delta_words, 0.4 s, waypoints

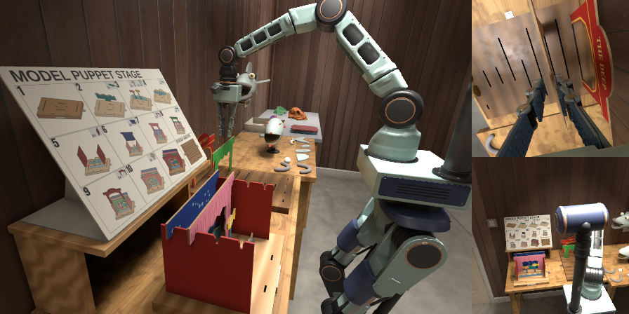R -34 237 979, -3 100 0, -96 -3 27, 20. Base. Camera 448, 1 33 94, 100 -3 0

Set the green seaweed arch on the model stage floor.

R left 3 down 57 away 3 tipaway 1
